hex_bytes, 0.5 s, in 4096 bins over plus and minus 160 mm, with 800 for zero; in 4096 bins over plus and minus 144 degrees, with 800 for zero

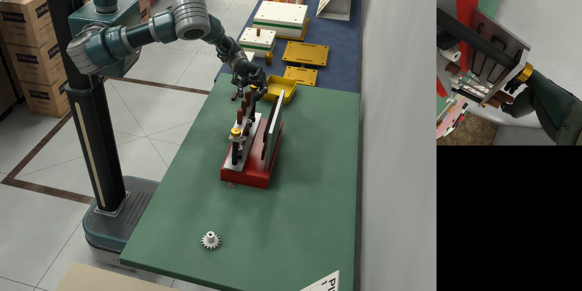R 99 704 1073, -27 11 -95, 96 -1 -28, 28, tips 15 25 124, 24 68 126, 7 68 126, -10 40 66, -21 39 59. Base. Camera 918, 0 65 76, 100 -1 0

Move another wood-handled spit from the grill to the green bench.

8017FD7F27FF802806D617FD8457FF8007A68008007AD7FE800800800800800800800800800
